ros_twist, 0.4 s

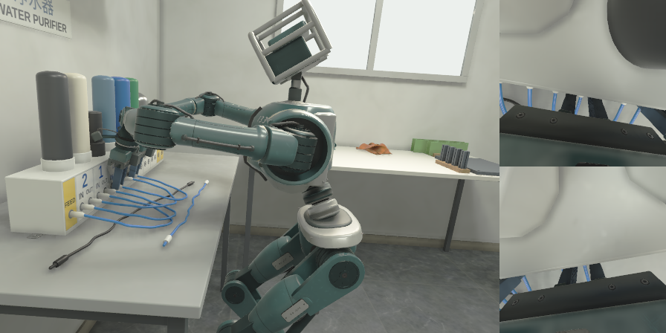R 542 -106 52, 26 5 -96, -1 -100 -6, 20. L 543 26 55, 25 -7 -96, -2 -100 7, 20. Base. Camera 164 981 363, -2 -97 -23, -100 0 7

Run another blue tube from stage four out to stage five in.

right_twist: {linear: {x: -0.046, y: -0.015, z: 0.073}, angular: {x: 0.00, y: 0.00, z: -0.07}}
right_gripper: {position: 0.020}
left_twist: {linear: {x: -0.047, y: 0.019, z: 0.074}, angular: {x: 0.00, y: 0.00, z: 0.04}}
left_gripper: {position: 0.020}
cmd_vel: {linear: {x: 0.000, y: 0.000}, angular: {z: 0.000}}
